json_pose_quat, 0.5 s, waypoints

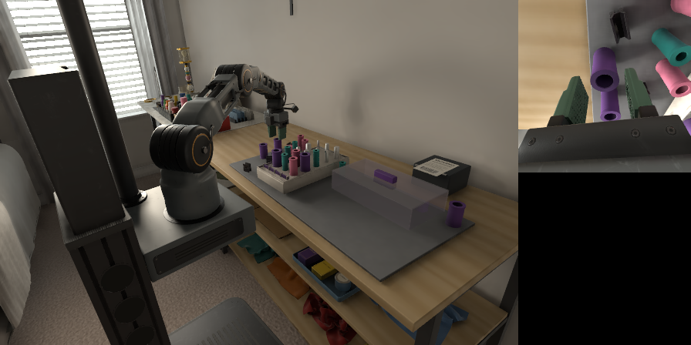R 595 314 86, 0 -1 -100, 11 -99 1, 48. Base. Camera -175 -673 510, 50 75 -43, 81 -59 -8
{"arm": {"position": [0.595, 0.314, 0.086], "rotation": [0.004, 0.998, 0.055, -0.001], "gripper": 0.048}, "base": [0.000, 0.000, 0.000]}

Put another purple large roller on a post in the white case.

{"arm": {"position": [0.594, 0.313, 0.062], "rotation": [0.002, 0.998, 0.059, 0.000], "gripper": 0.031}}
